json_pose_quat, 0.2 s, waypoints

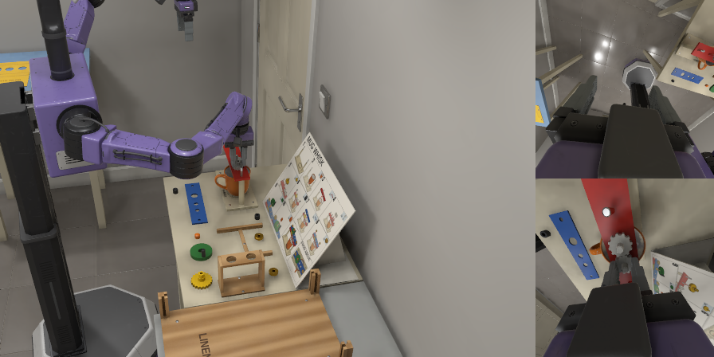R 548 -150 149, 0 0 -100, 99 -15 0, 25. L 499 309 433, 0 0 -100, 0 -100 0, 94. Base. Camera 35 -1701 1227, 30 76 -57, 93 -35 3
{"right": {"position": [0.548, -0.150, 0.149], "rotation": [0.000, 0.759, 0.651, 0.001], "gripper": 0.025}, "left": {"position": [0.499, 0.309, 0.433], "rotation": [0.000, -1.000, 0.000, 0.000], "gripper": 0.094}, "base": [0.000, 0.000, 0.000]}

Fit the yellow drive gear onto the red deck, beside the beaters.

{"right": {"position": [0.547, -0.151, 0.163], "rotation": [0.000, 0.758, 0.653, 0.001]}, "base": [0.000, 0.000, -0.001]}
